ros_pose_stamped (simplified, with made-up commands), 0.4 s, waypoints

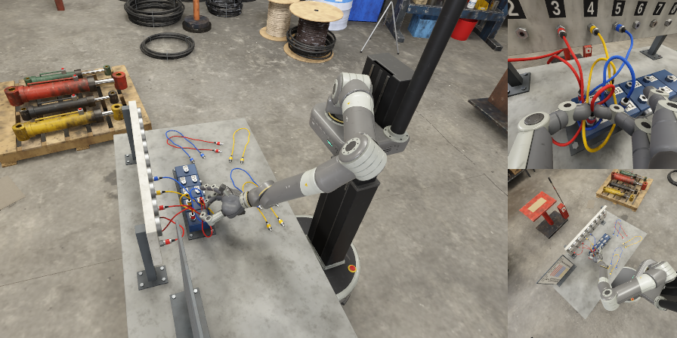R 627 31 935, 77 -41 -50, -47 -88 0, 1, tips 0 -14 157, 30 96 176, 0 10 159, -30 96 176. Base. Camera 835 868 1989, -32 -65 -69, -93 37 8
pose: {position: {x: 0.6267, y: 0.0305, z: 0.9346}, orientation: {x: 0.839, y: -0.210, z: 0.487, w: 0.121}}
gripper: {position: 0.0008}
thumb: {thumb_x: 0.0000, thumb_y: -0.0136, thumb_z: 0.1572}
index: {index_x: 0.0303, index_y: 0.0959, index_z: 0.1757}
middle: {middle_x: 0.0000, middle_y: 0.0105, middle_z: 0.1595}
ring: {ring_x: -0.0303, ring_y: 0.0961, ring_z: 0.1758}
base: {forward: 0.0000, left: 0.0000, turn_left: 0.000}

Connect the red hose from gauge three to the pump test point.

pose: {position: {x: 0.6257, y: 0.0301, z: 0.9360}, orientation: {x: 0.842, y: -0.211, z: 0.480, w: 0.123}}
gripper: {position: 0.0199}
thumb: {thumb_x: 0.0000, thumb_y: -0.0231, thumb_z: 0.1584}
index: {index_x: 0.0303, index_y: 0.1234, index_z: 0.1579}
middle: {middle_x: 0.0000, middle_y: 0.0201, middle_z: 0.1605}
ring: {ring_x: -0.0303, ring_y: 0.1240, ring_z: 0.1574}
